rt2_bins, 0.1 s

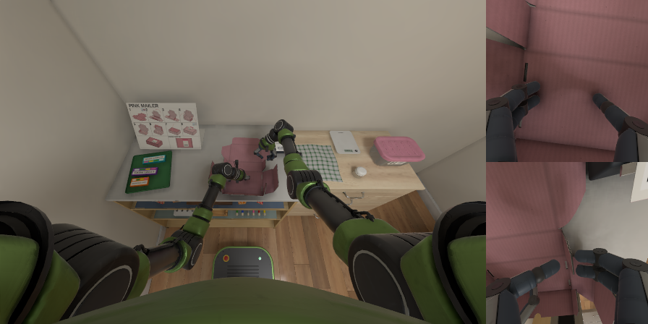R 647 -131 939, -17 1 -98, -9 -100 1, 19, tips 0 -18 128, 12 19 130, -12 19 130. L 542 32 881, 30 3 -95, -2 -100 -3, 79, tips 0 48 145, 12 -48 146, -12 -49 146. Base. Head 0 57. Camera 102 0 1754, 54 0 -84, 0 -100 0

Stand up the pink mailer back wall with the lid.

0 128 128 128 128 128 128 211 128 128 128 128 128 128 128 128 128 129 128 128 128 128 128 93 128 128 128 128 128 128 128 128 128 128 128 128 128 128
